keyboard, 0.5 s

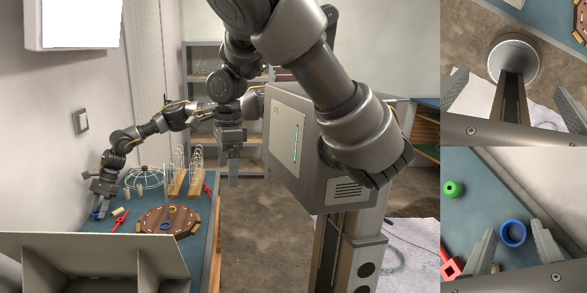R -473 589 903, -27 87 -42, -84 0 54, 45. L 14 290 624, 0 100 0, -19 0 98, 110. Base. Camera 1451, 0 34 94, 100 1 0

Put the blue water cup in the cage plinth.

R> x45
